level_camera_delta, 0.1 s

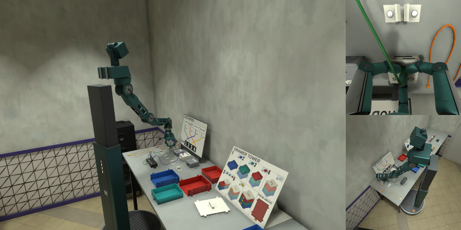R -64 798 2082, 13 99 6, 13 -7 99, 9, tips 0 -15 135, 13 7 135, -8 4 133. Base. Camera 825, -1 23 97, 100 6 0

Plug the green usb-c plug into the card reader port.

R500488500500499499505t500497500i501501500m497502500 B500500500
